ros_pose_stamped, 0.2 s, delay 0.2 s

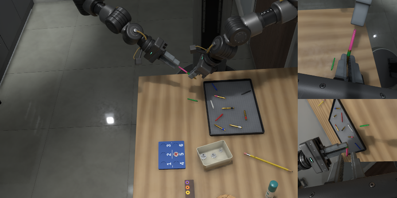R 532 -105 161, 14 81 -57, -19 -55 -82, 18. L 545 -33 121, -10 -56 -82, -98 17 0, 6. Camera 1509 87 1106, -62 -21 -75, -20 97 -10
right_pose: {position: {x: 0.5317, y: -0.1055, z: 0.1609}, orientation: {x: -0.879, y: 0.117, z: -0.020, w: 0.462}}
right_gripper: {position: 0.0177}
left_pose: {position: {x: 0.5448, y: -0.0329, z: 0.1210}, orientation: {x: 0.613, y: -0.731, z: 0.192, w: 0.230}}
left_gripper: {position: 0.0058}

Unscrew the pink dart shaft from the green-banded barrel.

right_pose: {position: {x: 0.5322, y: -0.1020, z: 0.1586}, orientation: {x: -0.879, y: 0.117, z: -0.020, w: 0.462}}
right_gripper: {position: 0.0127}
left_pose: {position: {x: 0.5447, y: -0.0329, z: 0.1208}, orientation: {x: 0.613, y: -0.731, z: 0.192, w: 0.230}}
left_gripper: {position: 0.0004}
